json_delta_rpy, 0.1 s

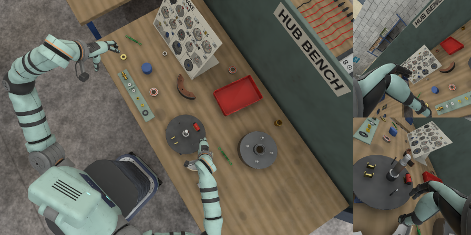R 557 -195 97, -6 -4 -100, 84 54 -7, 51, tips 13 7 105, 20 70 106, 5 71 105. L 511 264 494, 0 0 -100, -100 0 0, 81, tips 13 10 103, 18 -89 104, 3 -90 105. Base. Camera 429 -155 1235, 13 13 -98, 69 -72 0

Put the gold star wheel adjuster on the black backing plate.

{"right": {"position": {"x": -4.9, "y": -7.4, "z": -0.6}, "rotation": {"roll": 0.3, "pitch": -0.4, "yaw": 4.2}}}
